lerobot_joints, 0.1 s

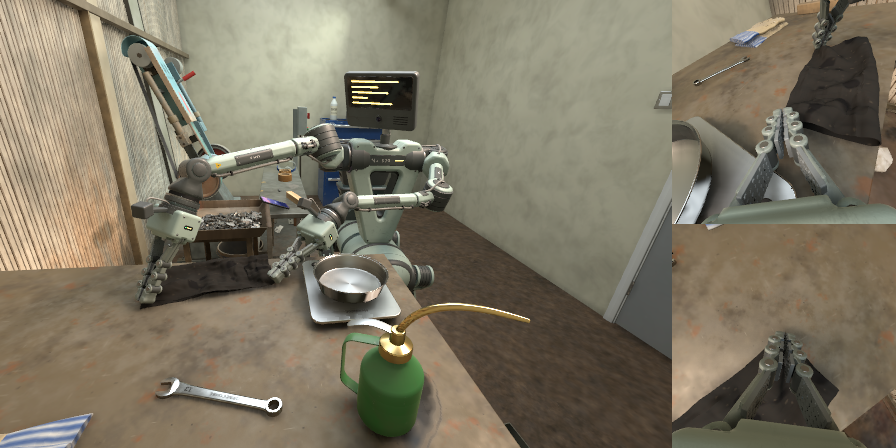R joints 107 10 110 54 75 52 -24, 695 -660 25, 41 -34 -85, -64 -77 0, 2. L joints 79 -22 -81 52 -139 37 37, 649 -420 22, 56 -70 -45, -78 -63 0, 1. Torso joints 196. Camera 1224 -418 370, -91 19 -37, 18 98 5
{"right_j1.pos": 107.1, "right_j2.pos": 10.1, "right_j3.pos": 110.0, "right_j4.pos": 53.7, "right_j5.pos": 75.3, "right_j6.pos": 52.4, "right_j7.pos": -24.0, "right_grip.pos": 2, "left_j1.pos": 78.8, "left_j2.pos": -21.6, "left_j3.pos": -80.9, "left_j4.pos": 52.2, "left_j5.pos": -139.0, "left_j6.pos": 36.9, "left_j7.pos": 37.0, "left_grip.pos": 1, "t1.pos": 195.8}

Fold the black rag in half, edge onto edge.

{"right_j1.pos": 106.4, "right_j2.pos": 11.0, "right_j3.pos": 109.5, "right_j4.pos": 51.0, "right_j5.pos": 74.8, "right_j6.pos": 53.0, "right_j7.pos": -22.1, "right_grip.pos": 4, "left_j1.pos": 78.8, "left_j2.pos": -21.7, "left_j3.pos": -80.9, "left_j4.pos": 52.0, "left_j5.pos": -138.9, "left_j6.pos": 36.8, "left_j7.pos": 36.9, "left_grip.pos": 0, "t1.pos": 195.7}
